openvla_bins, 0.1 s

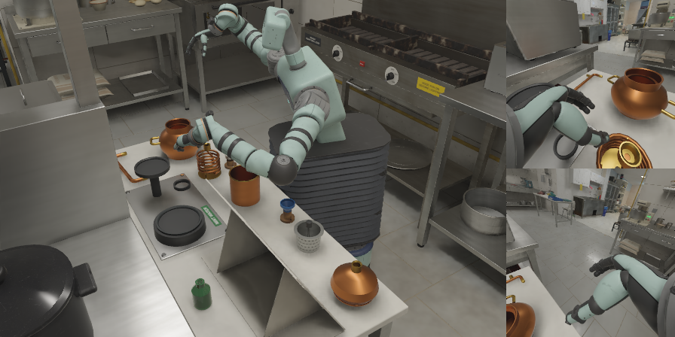R -235 -473 1840, -31 95 9, -76 -30 58, 78, tips 13 -6 104, 18 84 105, 3 84 105. L -227 -79 1609, 9 30 95, 99 -8 -8, 46, tips 13 -9 105, 18 -68 106, 3 -68 105. Base. Camera 927, -3 -84 -54

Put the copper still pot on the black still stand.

131 146 125 132 139 130 245 128 128 128 128 128 128 128 128 128 115 123 136 121 127 124 132 128 127 128 128 128 128 128 128 128 128 128 128
